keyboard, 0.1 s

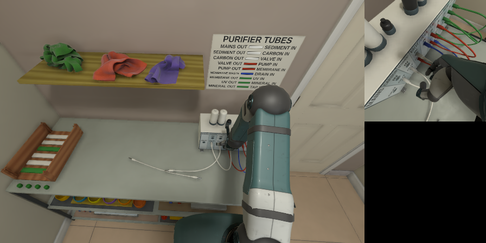R 230 832 551, -54 74 40, 83 55 10, 12, tips 17 29 106, 17 67 107, 7 44 74. Base. Head 2 48. Camera 1794, 0 74 67, 100 0 0

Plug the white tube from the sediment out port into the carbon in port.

> a18 f8 s7 i2 q5 l2 x1
